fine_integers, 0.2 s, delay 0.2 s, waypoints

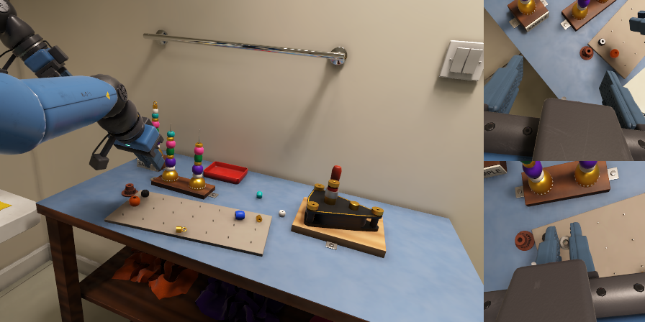R 468 -107 120, 64 4 -76, 6 -100 0, 16. L 464 120 239, 45 -45 -77, -70 -71 0, 94. Camera -67 -547 399, 86 35 -36, 41 -91 10
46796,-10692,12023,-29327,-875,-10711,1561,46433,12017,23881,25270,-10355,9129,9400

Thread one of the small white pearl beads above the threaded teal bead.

54034,-8054,18219,-29393,-736,-10659,42,46420,11971,23873,25276,-10280,9231,9400
